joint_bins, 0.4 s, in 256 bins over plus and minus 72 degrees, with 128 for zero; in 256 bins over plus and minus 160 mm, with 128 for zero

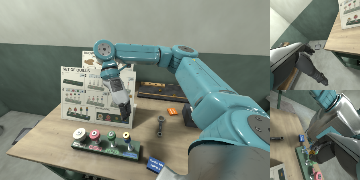R joints 110 51 -88 107 135 -102 -95, 369 -216 1012, 0 -1 -100, -92 38 0, 13, tips 16 31 124, 24 59 125, 7 61 125. L joints 63 41 -30 122 46 -109 45, 516 235 1001, 0 0 -100, -100 0 0, 96, tips 15 12 123, 21 -106 124, 4 -106 125. Torso joints 241. Base. Head -46 36. Camera 157 -63 1310, 56 -58 -59, -72 -70 0

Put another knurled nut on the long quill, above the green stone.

124 99 126 121 121 119 104 0 128 128 128 128 128 128 128 128 128 128 128 128 128 128 128 128 255 128 128 128 128 128 128 128 128 128 128 128 128 128 128 128
